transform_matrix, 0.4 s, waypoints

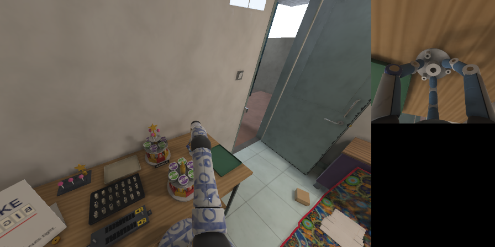R 610 -317 23, 0 1 -100, 99 -15 0, 42, tips 0 -29 147, 25 15 147, -25 15 146. Base. Camera 17 106 769, 73 -42 -55, -50 -87 0
matrix: 0.146 0.989 -0.004 0.610 0.989 -0.146 0.008 -0.317 0.008 -0.005 -1.000 0.023; gripper: 0.042; thumb: 0.000 -0.029 0.147; index: 0.025 0.015 0.147; middle: -0.025 0.015 0.146
base: 0.000 0.000 0.000

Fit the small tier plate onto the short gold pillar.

matrix: 0.148 0.989 0.001 0.611 0.989 -0.148 0.002 -0.317 0.002 0.001 -1.000 0.021; gripper: 0.039; thumb: 0.000 -0.026 0.147; index: 0.023 0.014 0.147; middle: -0.023 0.013 0.146
